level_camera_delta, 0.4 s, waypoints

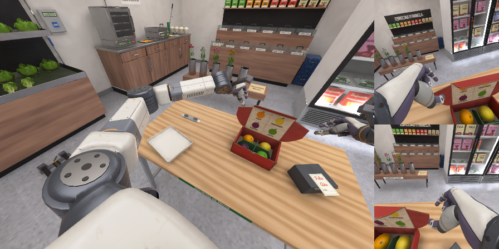R 589 386 394, -29 79 54, 78 -13 62, 25, tips 15 19 124, 15 74 125, 7 44 74, -10 40 66, -21 39 59. L 305 352 577, 55 83 -4, -46 26 -85, 25, tips 15 -19 124, 15 -75 125, 7 -44 74, -10 -40 66, -22 -39 59. Base. Head 43 42. Camera 631, 0 67 74, 100 0 0

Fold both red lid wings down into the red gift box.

R500501500500500500501t500500500i500501500m500500499r500501500l500500500 L487535555462504511501t500500500i500499500m500500500r500500500l500500501
